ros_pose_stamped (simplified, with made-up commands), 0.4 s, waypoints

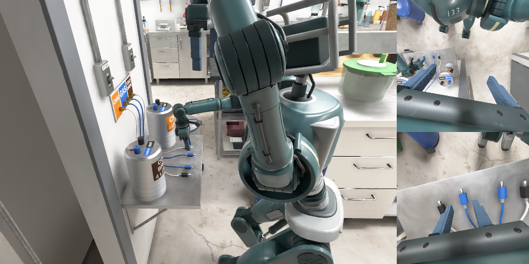R 499 -247 71, -17 -5 -98, -34 94 1, 42. L 260 127 635, 0 0 -100, 0 100 0, 110. Base. Camera 55 682 785, 33 -79 -52, -93 -37 -2
right_pose: {position: {x: 0.4985, y: -0.2473, z: 0.0708}, orientation: {x: 0.171, y: -0.981, z: 0.012, w: 0.090}}
right_gripper: {position: 0.0421}
left_pose: {position: {x: 0.2597, y: 0.1268, z: 0.6353}, orientation: {x: -0.001, y: 1.000, z: -0.001, w: 0.000}}
left_gripper: {position: 0.1100}
base: {forward: 0.0000, left: 0.0000, turn_left: 0.000}

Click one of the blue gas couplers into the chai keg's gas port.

right_pose: {position: {x: 0.4987, y: -0.2473, z: 0.0663}, orientation: {x: 0.170, y: -0.980, z: 0.018, w: 0.099}}
left_pose: {position: {x: 0.2594, y: 0.1265, z: 0.6354}, orientation: {x: -0.001, y: 1.000, z: -0.001, w: 0.000}}
base: {forward: 0.0001, left: -0.0004, turn_left: 0.000}
